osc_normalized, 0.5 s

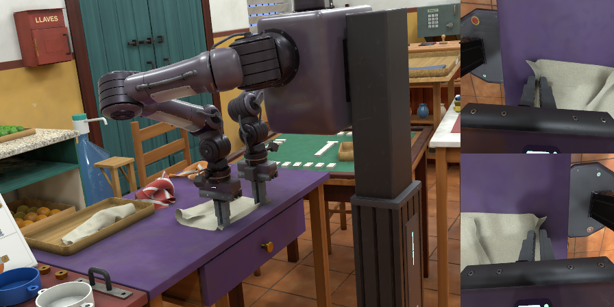R 306 -87 813, 1 0 -100, -100 0 -1, 8. L 310 90 813, 0 -1 -100, 100 0 0, 7. Base. Camera -557 1165 1341, 59 -77 -24, -81 -58 -11

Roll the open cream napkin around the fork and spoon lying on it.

[0.035, 0.002, 0.095, 0.008, 0.040, 0.001, 0.86, 0.030, -0.002, 0.090, 0.001, 0.027, 0.013, 0.85, 0.000, 0.000, 0.000]
